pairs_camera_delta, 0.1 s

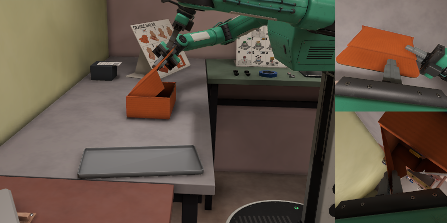R -45 -178 1504, -42 56 -71, 68 71 16, 7. L 8 -249 1411, -43 85 31, 7 -31 95, 0. Base. Camera 465, 1 -95 -32

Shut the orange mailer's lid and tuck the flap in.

R: position x=+0 y=+2 z=+0 rotation rx=-0.4 ry=+0.2 rz=-0.3 grip=-6 | L: position x=+14 y=+8 z=+3 rotation rx=+0.1 ry=+0.0 rz=+0.1 | base forward=+0 left=+0 turn_left=+0.0
